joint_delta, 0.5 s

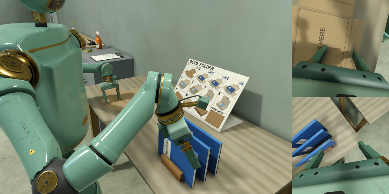R joints 51 41 -33 109 93 -125 -106, 535 -266 218, 43 6 -90, 14 -99 0, 110. L joints -49 32 43 118 -134 94 -105, 172 451 17, 22 -34 -92, -85 -53 0, 80. Torso joints 389. Base. Camera 433 -713 592, -3 90 -43, 100 3 -1

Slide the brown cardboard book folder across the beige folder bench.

R501500500500501499501500 L467484540544539522497501
